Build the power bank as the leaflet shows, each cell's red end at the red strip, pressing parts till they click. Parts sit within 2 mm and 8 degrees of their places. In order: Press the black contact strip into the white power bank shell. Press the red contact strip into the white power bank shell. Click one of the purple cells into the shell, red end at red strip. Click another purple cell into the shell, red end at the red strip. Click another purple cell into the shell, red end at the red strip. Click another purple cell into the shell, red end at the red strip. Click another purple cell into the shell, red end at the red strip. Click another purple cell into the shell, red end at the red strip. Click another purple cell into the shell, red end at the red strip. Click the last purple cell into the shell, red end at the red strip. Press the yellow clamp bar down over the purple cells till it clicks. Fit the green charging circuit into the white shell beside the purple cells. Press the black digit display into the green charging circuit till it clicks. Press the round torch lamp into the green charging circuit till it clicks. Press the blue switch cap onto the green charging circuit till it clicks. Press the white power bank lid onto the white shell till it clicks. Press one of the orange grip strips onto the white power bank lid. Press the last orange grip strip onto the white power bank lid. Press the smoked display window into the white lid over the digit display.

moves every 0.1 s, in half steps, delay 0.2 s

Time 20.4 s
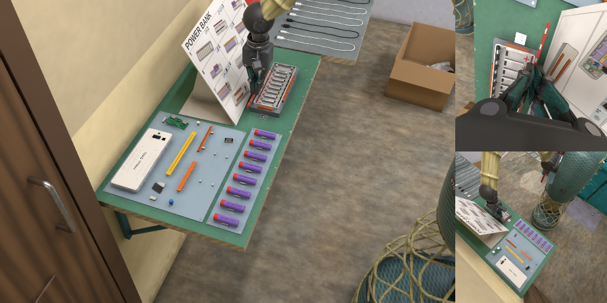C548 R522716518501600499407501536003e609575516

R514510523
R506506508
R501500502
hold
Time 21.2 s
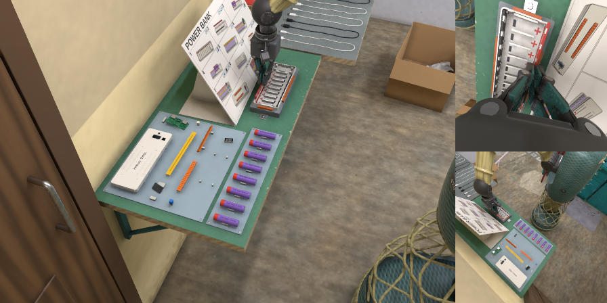C548 R527717528501600499407501536003e613576521

R499510498
R500506500
R498504501
R500504500
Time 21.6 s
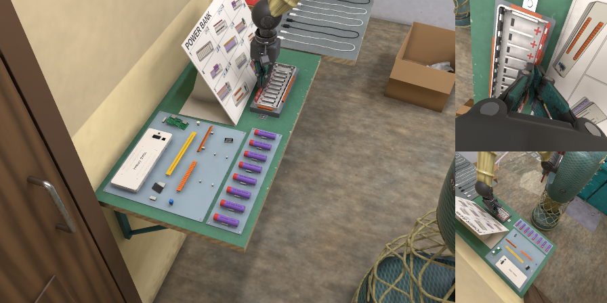C548 R527720527501600500407500536003e611576520

R500506500
hold
R499502498500500500510
R501500497500500500506
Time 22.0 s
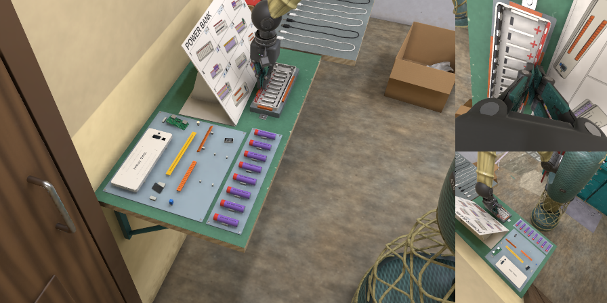C548 R527721528501600500407500536003e610577520

hold
hold
hold
hold
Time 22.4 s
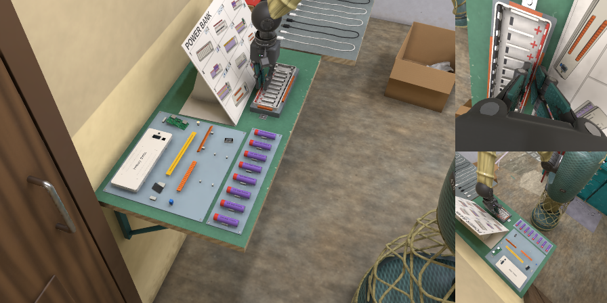C548 R527722528501600500407500536012e610577520

R500494500
R498490501
R490492502
R483496505
R484502504499498498500
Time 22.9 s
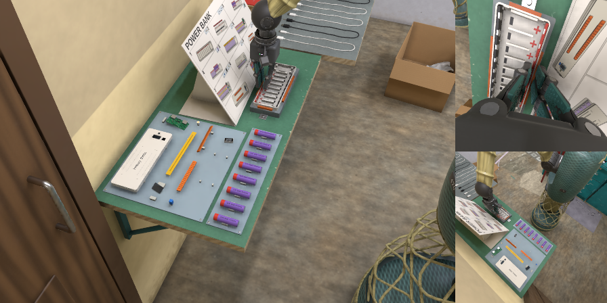C548 R526720528501600500407500536012e610577520

R494506502
R500510500
R501512497
R501518497
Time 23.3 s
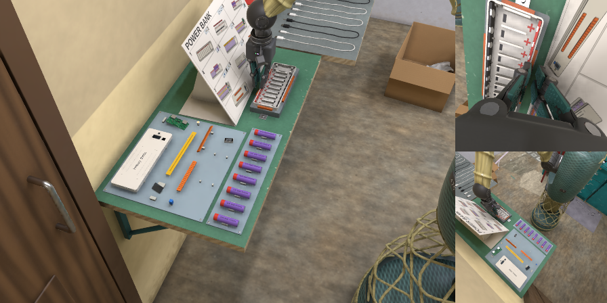C548 R524721529501600500406501535012e609578521

R500522500
R500522500
hold
hold
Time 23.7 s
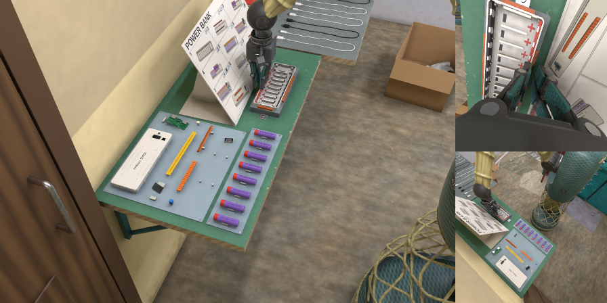C548 R524722529501600500406501535012e608579522

R500504500
R500486496
R501478482
R504476462501502502540
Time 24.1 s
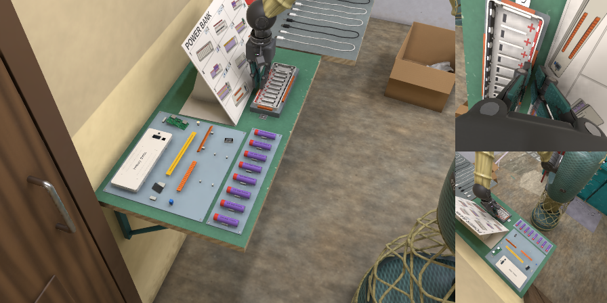C548 R524721529502600499406502535012e608579522

R503486438501502502540
R503496423500500500540
R503498412500500500540
R505498407500502500522
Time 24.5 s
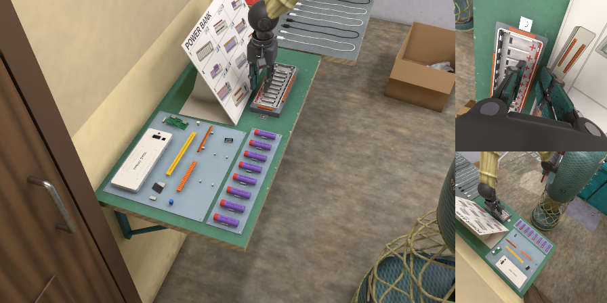C548 R524718519501600500407501536043e609575517

R506498403
R504500405500502500500
R502502410
R504502420498502501500
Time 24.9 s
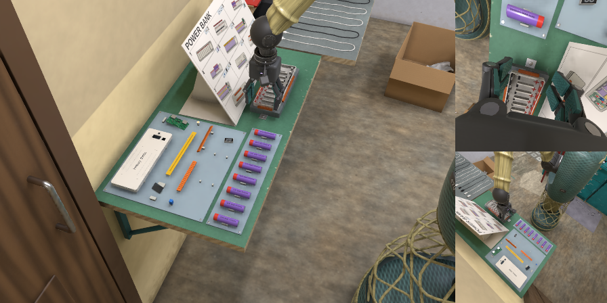C548 R525717498501600500407501537076e606571504

R504504436
R503508449
R502514467
R499514483
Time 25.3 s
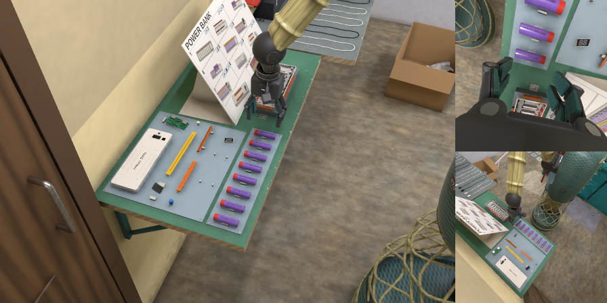C548 R526718483500600501408500538076e603569493

R500510496
hold
hold
hold
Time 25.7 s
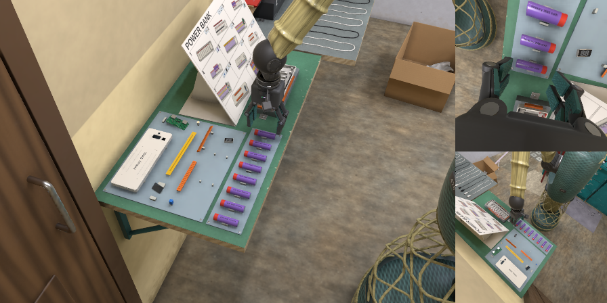C548 R526721479501600500408501538076e601569490

R503510501499498498500
R503520503499496498500
R502524504
R501520502
R502514499
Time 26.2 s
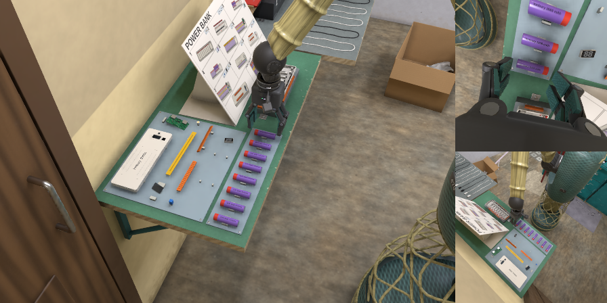C548 R526723480501600500407501537076e599570491

R502508499
R500504500
hold
R499500498500500500481
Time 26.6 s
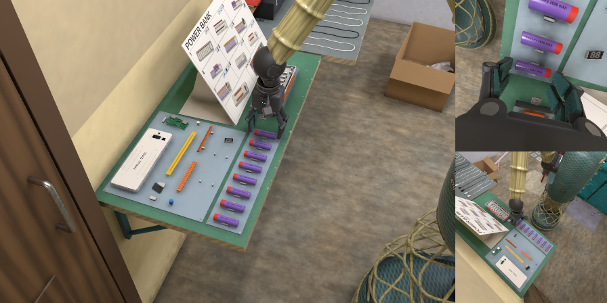C548 R526726480501600500407501537076e597572491

hold
hold
R500498500
hold
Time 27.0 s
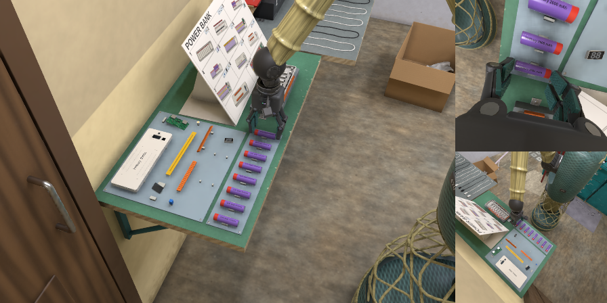C548 R526727480501600500407502537064e597572491

hold
R500500500500500500490
hold
hold
hold
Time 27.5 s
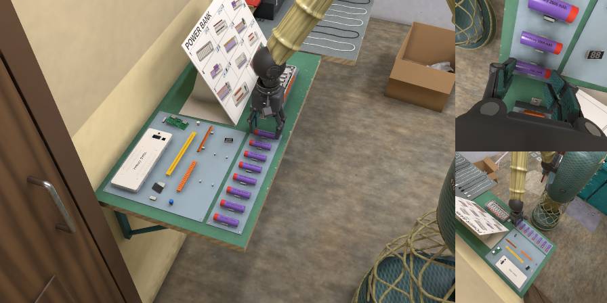C548 R526726480501600500407502537064e597572491

hold
R502488499
R502476499501498502500
R502462504
R502454516500500500500
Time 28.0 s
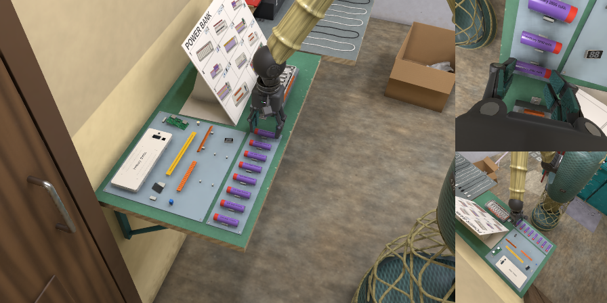C548 R526725480501600500407501536064e597572491

R504458546
R507470575
R509484589
R509496591
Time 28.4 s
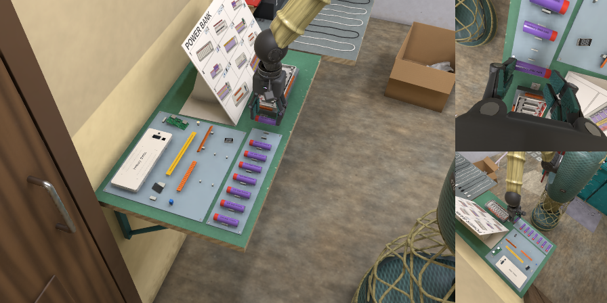C548 R527716487501600500407501536064e605568495

R508502579
R506502562
R502506542
R502508525
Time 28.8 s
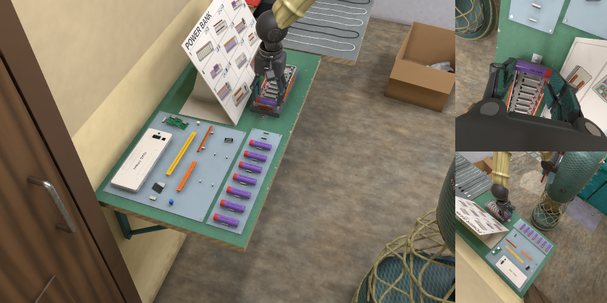C548 R529716505501600499407501536064e611570508

R502506510
hold
hold
hold
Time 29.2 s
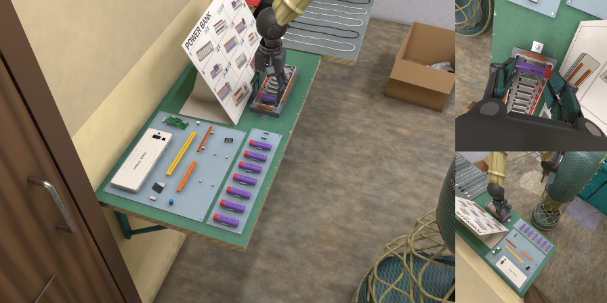C548 R529717510501600499407501536064e611571511

R497508499502500499500
R497514497
R498518496
R500518500
